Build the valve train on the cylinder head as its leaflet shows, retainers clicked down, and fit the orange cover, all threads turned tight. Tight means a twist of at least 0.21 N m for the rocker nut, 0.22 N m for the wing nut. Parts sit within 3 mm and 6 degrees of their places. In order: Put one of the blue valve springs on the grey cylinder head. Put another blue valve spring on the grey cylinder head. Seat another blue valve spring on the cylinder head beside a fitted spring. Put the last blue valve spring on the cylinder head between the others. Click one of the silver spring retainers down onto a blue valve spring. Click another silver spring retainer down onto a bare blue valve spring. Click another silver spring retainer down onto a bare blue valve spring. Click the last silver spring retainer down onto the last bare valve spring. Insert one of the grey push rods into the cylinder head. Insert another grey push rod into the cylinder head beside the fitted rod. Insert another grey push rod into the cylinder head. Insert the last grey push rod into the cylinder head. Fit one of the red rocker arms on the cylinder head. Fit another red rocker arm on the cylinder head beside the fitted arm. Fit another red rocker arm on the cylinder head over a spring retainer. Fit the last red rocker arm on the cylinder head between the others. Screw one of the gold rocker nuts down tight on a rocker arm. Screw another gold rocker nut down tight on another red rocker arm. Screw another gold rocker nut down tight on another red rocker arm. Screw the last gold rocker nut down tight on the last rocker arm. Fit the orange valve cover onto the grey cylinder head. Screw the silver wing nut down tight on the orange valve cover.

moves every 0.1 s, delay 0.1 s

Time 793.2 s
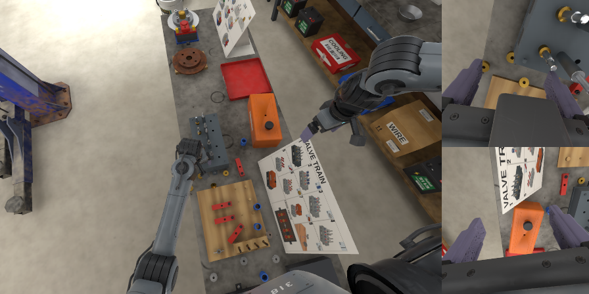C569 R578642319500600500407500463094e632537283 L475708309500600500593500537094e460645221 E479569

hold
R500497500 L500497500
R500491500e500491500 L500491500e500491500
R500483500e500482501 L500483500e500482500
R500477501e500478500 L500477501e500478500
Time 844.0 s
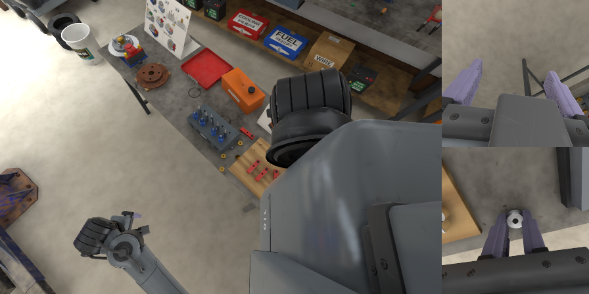C568 R576755261500600500563500422023e572640325 L427685246500600500508500600094e496646191 E415568

R490474514
R479475529
R470477539500499501500
R466478544
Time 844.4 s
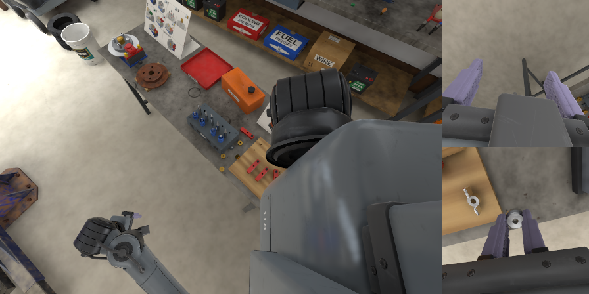C568 R569744270500600500563500422023e571636336 L427685246500600500508500600094e496646191 E415568

R465479545500499500500
R464480545500498500500
R464480545e479468539
R464481545500498500500
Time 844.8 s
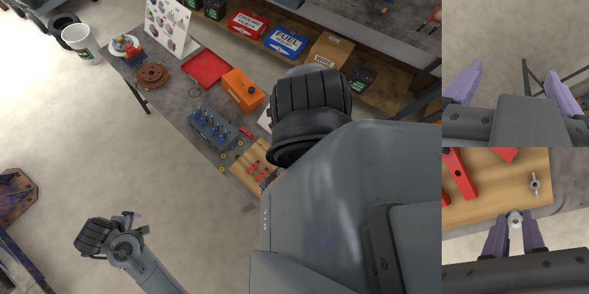C568 R554735290500600500565500424023e565624355 L427685246500600500508500600094e496646191 E415568

R464483546
R465484546499498500500
R466486546
R466487548500498500500
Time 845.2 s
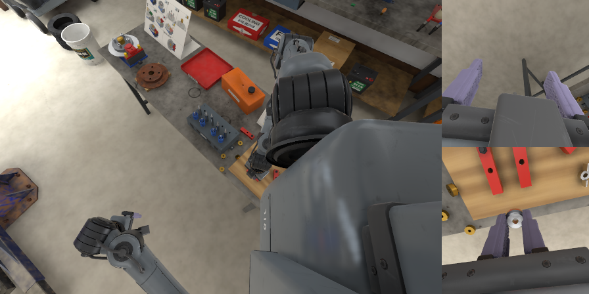C568 R538727311499600500567500426023e555608369 L427685246500600500508500600094e496646191 E415568

R465488547500498499500
R463488547500498499500
R462489546500498500500
R463490546500498500500
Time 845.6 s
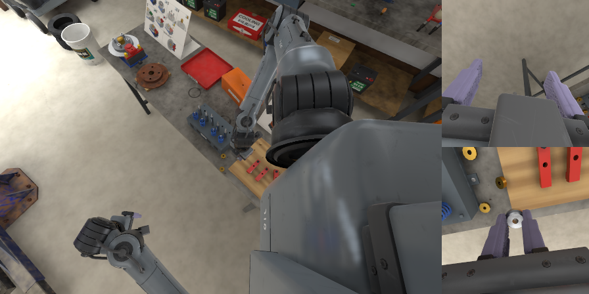C568 R522721332500600500569500428023e547595377 L427685246500600500508500600094e496646191 E415568

R464492545
R465494544501499500500
R471498538
R479504527500499500500
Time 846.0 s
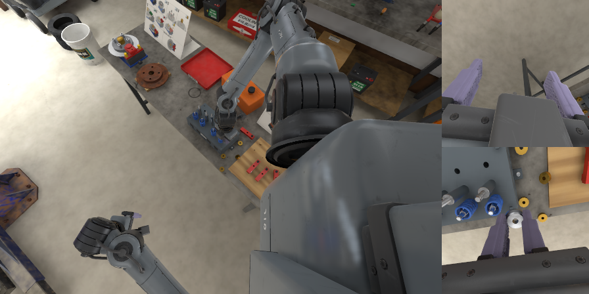C568 R506718352500600500571500429023e543588379 L427685246500600500508500600094e496646191 E415568

R487507515
R495506505
R500503502
R500501500
